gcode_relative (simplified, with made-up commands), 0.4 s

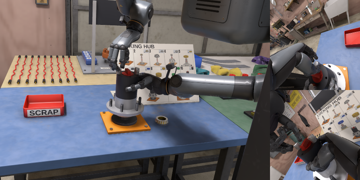R 478 18 164, 41 87 -26, 91 -42 0, 77, tips 17 1 124, 28 94 125, 6 95 125, -17 93 121. L 491 55 239, 0 -1 -100, 37 -93 1, 25, tips 17 -26 124, 25 -68 125, 6 -67 125, -13 -40 67. Base. Camera -294 539 505, 76 -55 -36, -56 -83 8

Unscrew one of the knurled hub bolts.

T1 G91 G1 X0.0 Y0.0 Z0.0 A0.0 B0.0 C0.0 S62.2
T1 M100 (index) 0.0 0.2 -0.9
T1 M100 (ring) 0.0 1.0 -0.9
T2 G91 G1 X-0.2 Y-0.3 Z-2.0 A0.2 B0.2 C-47.9 S25.2
